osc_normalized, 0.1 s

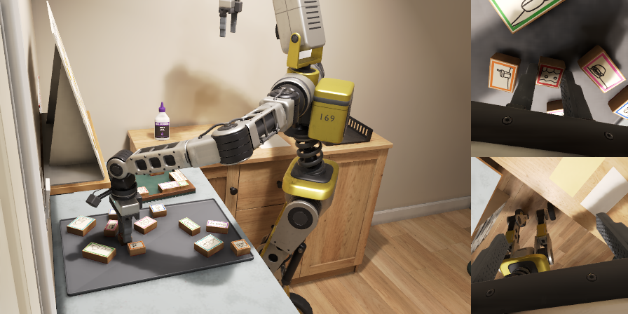R 387 -253 451, 0 0 -100, 0 -100 0, 110. L 372 550 32, 0 0 -100, 74 -67 1, 30. Base. Camera -180 1444 756, 25 -87 -42, -95 -31 7

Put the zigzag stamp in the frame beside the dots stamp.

[0.000, 0.000, 0.000, 0.000, 0.000, 0.000, -1.00, 0.001, -0.001, 0.054, 0.000, 0.000, 0.000, 0.61, 0.000, 0.000, 0.000]
